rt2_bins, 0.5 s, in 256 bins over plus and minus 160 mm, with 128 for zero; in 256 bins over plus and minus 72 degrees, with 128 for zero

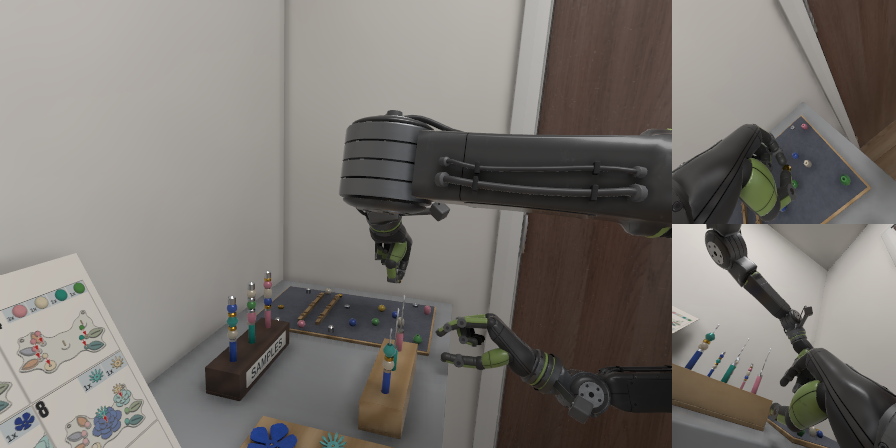R 415 157 58, 68 68 -26, 31 5 95, 15, tips 15 26 125, 15 68 125, 7 43 74, -10 40 66, -22 39 60. L 572 137 116, 0 1 -100, -55 83 1, 2, tips 18 -33 107, 19 -55 109, 6 -45 64, -10 -41 58, -22 -41 52. Base. Camera -19 677 404, 82 -54 -21, -54 -84 3

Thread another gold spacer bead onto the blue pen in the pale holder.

0 128 128 128 128 128 128 216 128 128 128 128 128 128 128 128 128 128 128 128 128 128 128 89 165 155 128 128 93 254 128 128 128 128 128 128 128 128 128 128 128 128 128 128 128 128 128 128
